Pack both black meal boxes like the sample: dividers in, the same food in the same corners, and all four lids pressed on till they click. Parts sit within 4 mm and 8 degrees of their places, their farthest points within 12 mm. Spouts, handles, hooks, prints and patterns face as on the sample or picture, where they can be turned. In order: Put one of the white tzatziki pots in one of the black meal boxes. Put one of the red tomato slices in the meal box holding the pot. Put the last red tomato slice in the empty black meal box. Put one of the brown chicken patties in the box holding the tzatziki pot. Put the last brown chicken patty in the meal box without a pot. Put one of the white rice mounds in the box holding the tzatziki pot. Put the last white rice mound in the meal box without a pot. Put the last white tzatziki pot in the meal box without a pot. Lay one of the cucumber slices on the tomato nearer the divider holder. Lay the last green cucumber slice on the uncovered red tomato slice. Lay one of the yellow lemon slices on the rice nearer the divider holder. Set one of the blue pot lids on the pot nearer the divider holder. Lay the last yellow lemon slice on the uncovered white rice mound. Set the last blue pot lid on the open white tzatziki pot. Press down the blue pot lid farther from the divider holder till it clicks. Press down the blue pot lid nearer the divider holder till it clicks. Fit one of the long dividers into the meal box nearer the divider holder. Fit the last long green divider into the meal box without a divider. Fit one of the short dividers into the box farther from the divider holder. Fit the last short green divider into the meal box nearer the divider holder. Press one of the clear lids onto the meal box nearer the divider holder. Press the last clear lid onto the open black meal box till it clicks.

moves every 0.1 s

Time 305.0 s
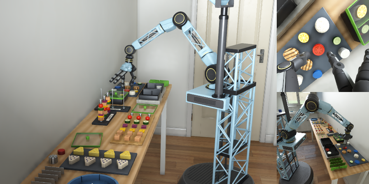C515 R478672963487599491419484444054t500446676i530626655m500523691r470626655e584544951

R502502501
R501506501
hold
hold
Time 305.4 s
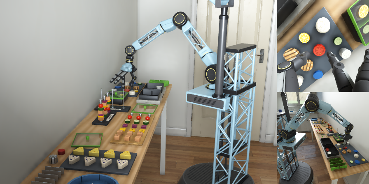C515 R479673963487599491419484443054t500446676i530626655m500523691r470626655e585545951

hold
hold
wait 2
R499509499499501501500
R497518498
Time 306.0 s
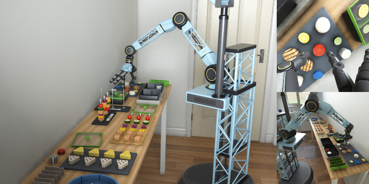C515 R478675963486599490419483444054t500446676i530626655m500523691r470626655e584545951

R498521499
R499517499
R500509500
hold
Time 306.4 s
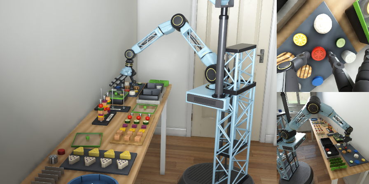C515 R478681963486599490419483444054t500446676i530626655m500523691r470626655e581548953

hold
Rt500511500
Rt500512499
hold
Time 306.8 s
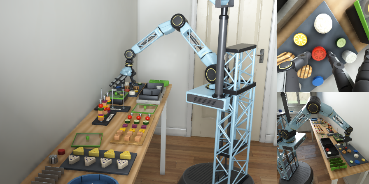C515 R478682963487599491419484444048t500452676i530626655m500523691r470626655e581548953

Rt500507500
Rt500506500
Rt500506500m500499500
Rt500506499m500497500
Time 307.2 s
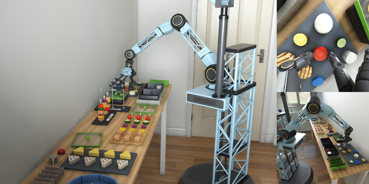C515 R478682963486599490419483444044t500458675i530626655m500526691r470626655e581548953

Rt500506499
Rm500494499
Rt500505499
Rt500505499
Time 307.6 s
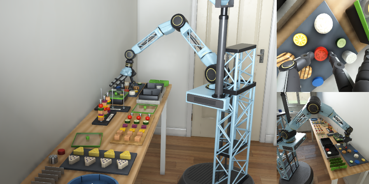C515 R478682963486599490419483444042t500461675i530626655m500526691r470626655e582549953

hold
R500499500
R500495500
R500491500
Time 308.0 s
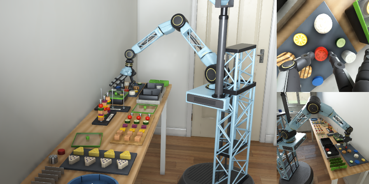C515 R477681963486599490419483444041t500462675i530626655m500526691r470626655e582548953

R501489500
R501489500
R500492500
hold
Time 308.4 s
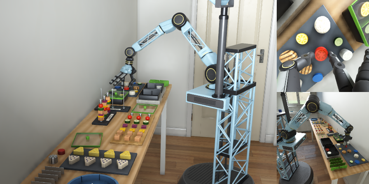C515 R478677963486599490419483444040t500462675i530626655m500526691r470626655e583546952

hold
hold
R500492501
R501483500
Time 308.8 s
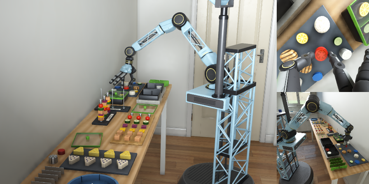C515 R477675963486599490419483444040t500462675i530626655m500525691r470626655e584546952

R505472495500497500500
R511468487500492500500
R523477473500483500500
R535491461500475499500
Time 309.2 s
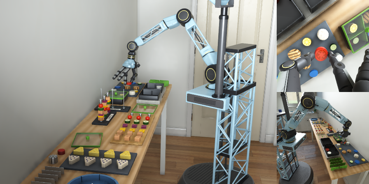C515 R485664954488599488431483430040t500462674i530626655m500525691r470626655e591539948

R539499455500471499500
R539500453500470500500e524487497
R540500453500470500500
R541501454499470499500
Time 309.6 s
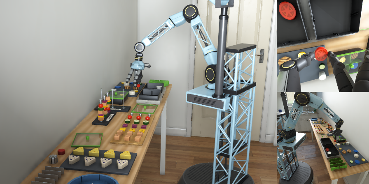C515 R503664934494599485468484407040t500462674i530626655m500525691r470626655e602531945

R540501453499471499500
R539501454499471499500
R540500453500470499500
R539500454500470499500
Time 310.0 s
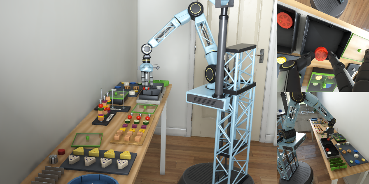C515 R520664914501599485512485402040t500462674i530626655m500525691r470626655e610526941

R537501456499472499500
R533502461499476499500
R524506471499482499500
R515508482499489499500
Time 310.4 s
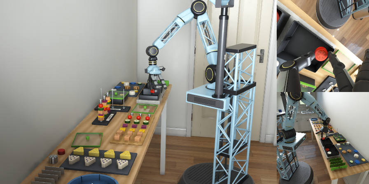C515 R533666900506599486542484411040t500463674i530626655m500525691r470626655e613523937

R507506492499495499500
R502502498
hold
hold
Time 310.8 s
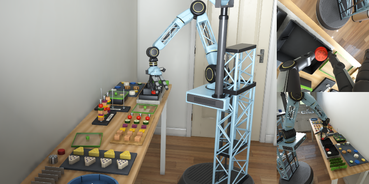C515 R534667899507599485544483412039t500463674i530626655m500525691r470626655e612524938

R500500500
hold
hold
R498503502498503499500
R496506503496505498500
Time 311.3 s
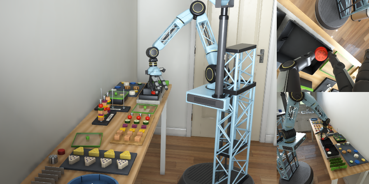C515 R533668899508598483542481411039t500463674i530626655m500525691r470626655e612524939

R497513503496505498500
R499518501498503499500
R500520500499501500500
R500519500
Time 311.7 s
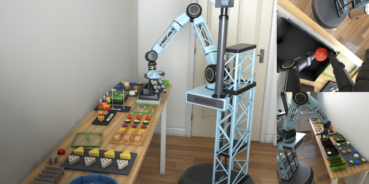C515 R533676899509597479538477410039t500463674i530626655m500525691r470626655e607529945

R501515500
R501509498
R500504499
R500501500
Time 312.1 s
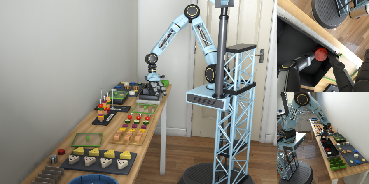C515 R533679899509597479538478410039t500463674i530626655m500525691r470626655e604531946

hold
hold
Rt500490501m500499500
R500500500t500487501m500499500
Rt500487501m500501500
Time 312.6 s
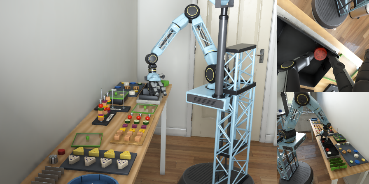C515 R533679899509597479538478410045t500456675i530626655m500525691r470626655e604531946

Rt500487500m500501500
Rt500488500
Rt500487500
Rt500487499
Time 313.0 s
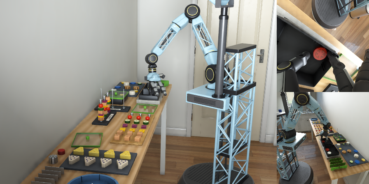C515 R533679899508598480538478410057t500445675i530626655m500525691r470626655e604531946

hold
Rt500495500
Rt500503501
Rt500510501
Rt500512500
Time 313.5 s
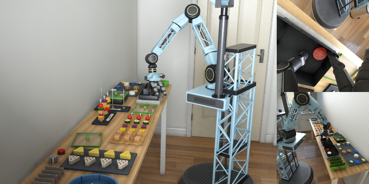C515 R533679899508598480538479410061t500441675i530626655m500525691r470626655e604531945

Rt500513500
Rt500512499
R500491499t500507499
R500480499t500498500
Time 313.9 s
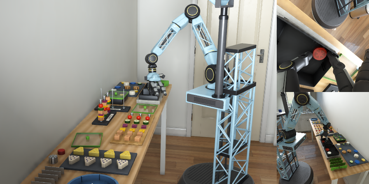C515 R533678899509598480538478410048t500455675i530626655m500525691r470626655e605530945

R499468506500506500500t500492501
R494461516500513500500t500490501
R489471529500523499500
R484489540500533499500t500495500
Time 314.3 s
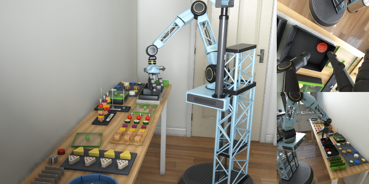C515 R530664905504598479520478404056t500446676i530626655m500525691r470626655e615524940

R481500547500538500500
R482501548501539500500
R482500547502539500500
R481501546502538500500
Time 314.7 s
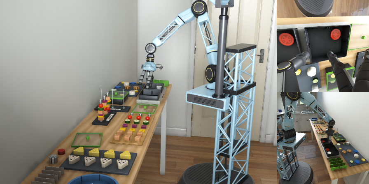C515 R522664926493598480463479409058t500444676i530626655m500525691r470626655e616523938

R482501547501538500500
R481501547501539500500
R481500547502539500500
R481501546502538499500
